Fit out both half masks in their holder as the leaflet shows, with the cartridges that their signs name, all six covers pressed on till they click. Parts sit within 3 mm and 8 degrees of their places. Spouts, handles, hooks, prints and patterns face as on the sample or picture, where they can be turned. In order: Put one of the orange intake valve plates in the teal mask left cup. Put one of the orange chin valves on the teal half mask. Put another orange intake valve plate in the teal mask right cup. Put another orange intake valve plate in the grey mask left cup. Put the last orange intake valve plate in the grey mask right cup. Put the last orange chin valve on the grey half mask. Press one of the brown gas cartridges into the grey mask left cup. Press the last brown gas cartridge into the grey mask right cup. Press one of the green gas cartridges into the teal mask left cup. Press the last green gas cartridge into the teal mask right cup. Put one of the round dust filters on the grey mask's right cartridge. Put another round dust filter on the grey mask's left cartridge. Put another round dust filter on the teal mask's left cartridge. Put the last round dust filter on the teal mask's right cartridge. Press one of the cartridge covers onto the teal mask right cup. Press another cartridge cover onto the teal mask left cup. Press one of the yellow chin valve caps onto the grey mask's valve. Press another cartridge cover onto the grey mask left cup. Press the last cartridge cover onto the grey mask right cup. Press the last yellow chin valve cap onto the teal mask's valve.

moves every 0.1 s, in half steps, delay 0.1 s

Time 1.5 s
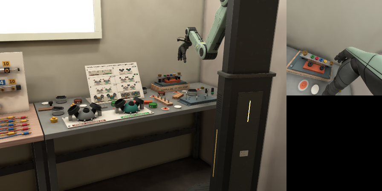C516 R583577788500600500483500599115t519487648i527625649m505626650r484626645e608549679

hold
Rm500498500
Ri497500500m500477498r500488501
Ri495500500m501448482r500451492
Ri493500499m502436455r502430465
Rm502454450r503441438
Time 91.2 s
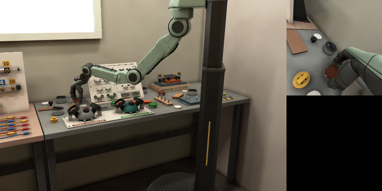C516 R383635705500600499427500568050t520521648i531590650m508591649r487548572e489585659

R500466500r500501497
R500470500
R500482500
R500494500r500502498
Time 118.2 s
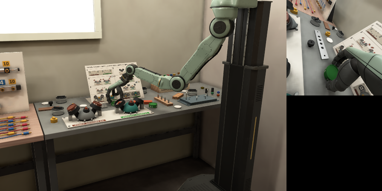C516 R452637691500600500406500535060t519516649i531594650m508595650r487549580e557593644

Rt500497500i500501500m500499500
Rt501504499i500498499m500498499r500500499
Rt501511498i499494499m500495498r500500496
Rt502517497i499492499m500493498
Ri499492499r500500496
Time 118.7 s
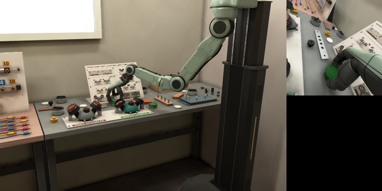C516 R452637691500600500406500535052t519520649i531590650m508591649r487549578e557593644

R500494500t501516498i499490499m500491499r500500497
R500488500m500491498r500500497
R500476500r500500497
R500468500r500501497
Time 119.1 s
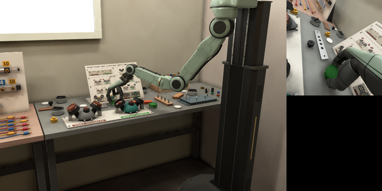C516 R452636691500600500406500535050t519520649i531589650m508590650r487549573e557593644

R500464500
R500470500t501517497r500501497
R500482500
hold
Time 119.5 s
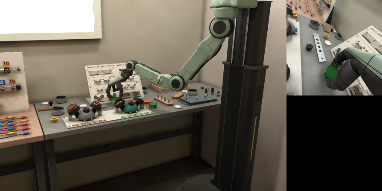C516 R452629691500600500406500535050t519520649i531589650m508589649r487550570e556592645

Rr500502498
hold
R502498499
R502488496
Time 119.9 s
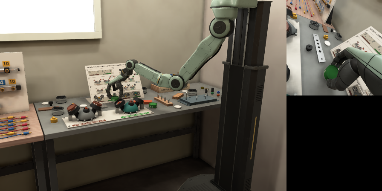C516 R452628691500600500406500535050t519520649i531589650m508589650r487552567e555592645

R501476489499500498500
R499462474500502494500
R498450460504504489500
R499446443507504481500
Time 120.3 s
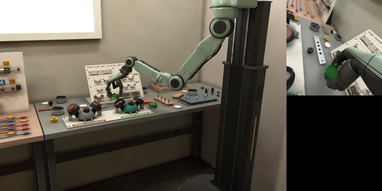C516 R452622687503600501407502536050t519520649i531589650m508589649r487552567e554591644

R499446430509506474500
R497456419510508471500
R497470413510508468500
R499484409510508468500
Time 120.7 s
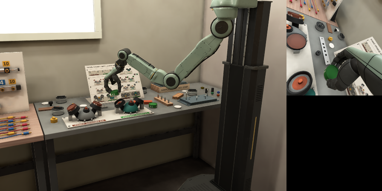C516 R453612672522597507411517541050t519520649i531589650m508589650r487552567e545587638

R498494408511506470500
R501502415509504477500
R505506428505502488500
R509512455502502493500
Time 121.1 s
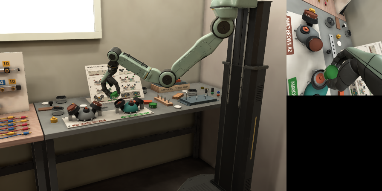C516 R454611653540591512417530547050t519520649i531589650m508589650r487552567e537581627

R512516480
R508512494
R502504499
hold
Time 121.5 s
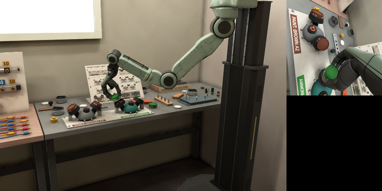C516 R456613648542590512418532548050t519520649i531589650m508589650r487552567e538583623

hold
R504504502
R507510505500498503500
R508514504
R508514504500500500500
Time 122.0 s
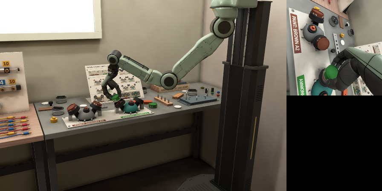C516 R456615649541590513417531547050t519520649i531589650m508589650r487552567e539584623

R508512506
R509512508502500499500
R508512501506498498500
R507516496510496494500
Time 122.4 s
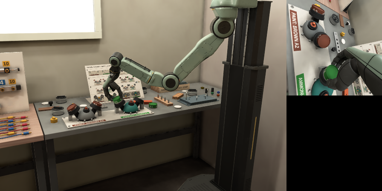C516 R458618650541590513417531547050t519520649i531589650m508589649r487552567e541586624

R509520498510496494500
R510520499509496495500
R511518501
R510516502
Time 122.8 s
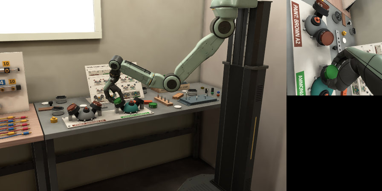C516 R460621650544587521417531547050t519520648i531589650m508589649r487552567e542587621

R510516502
hold
hold
R506508500t500508499i500496499m500497500
R503502500t500501500i500500501m500500501
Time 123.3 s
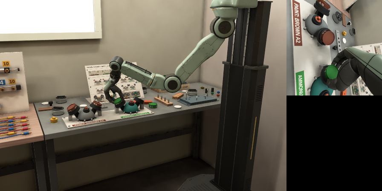C516 R460621650543587522417530547050t519520648i531589650m508589649r487552567e543587621

R500500500t500499500i500501500m500501500
hold
R500498500t500499500i500501499m500501499
R499494498
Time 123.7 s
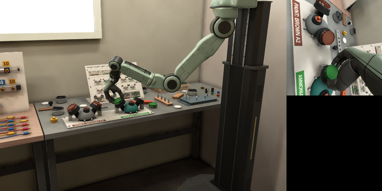C516 R460621650544587521417531547053t519518648i531590650m508591649r487552567e542587621

R493486495t500495500i500505500m500505500r500500501
R490478498t500498500m500502500r500498504
R493470514t500496500i499506500m500505501r500498505
R502468533498502501500t500494500i499507500m500507501r500499506
